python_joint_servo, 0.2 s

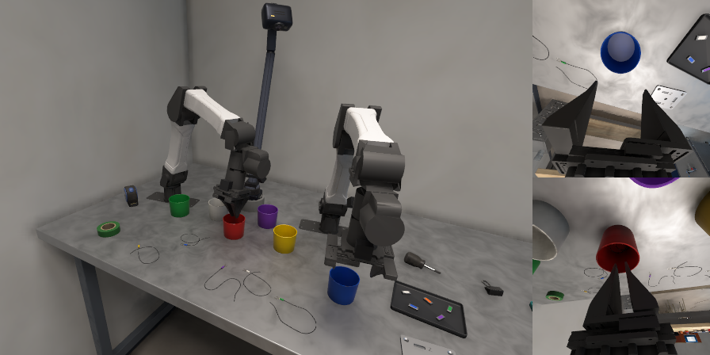R joints 66 19 92 70 105 80, 206 15 78, 24 -11 -96, 25 97 -4, 13. L joints -9 22 79 77 89 -9, 393 357 114, 3 -1 -100, 0 100 -1, 75. Camera 919 284 507, -90 -23 -37, -27 96 6
right.servo_j([1.144, 0.323, 1.599, 1.218, 1.837, 1.391])
right.gripper.move(0.013)
left.servo_j([-0.154, 0.392, 1.374, 1.342, 1.560, -0.156])
left.gripper.move(0.075)

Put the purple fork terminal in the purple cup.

right.servo_j([1.109, 0.364, 1.479, 1.254, 1.869, 1.368])
